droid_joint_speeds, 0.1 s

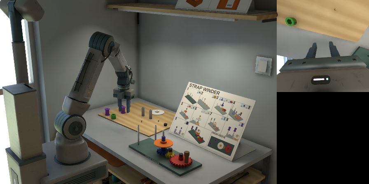R joints 4 24 33 110 -17 51 14, 483 180 110, 0 -1 -100, 41 -91 0, 40. Torso joints 485. Base. Camera -577 -1307 793, 59 75 -30, 79 -62 -1

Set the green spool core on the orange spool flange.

[-0.51, 0.42, 0.02, -0.46, -0.21, 0.10, 0.12, 0.64, 0.000, 0.000, 0.000, 0.00]
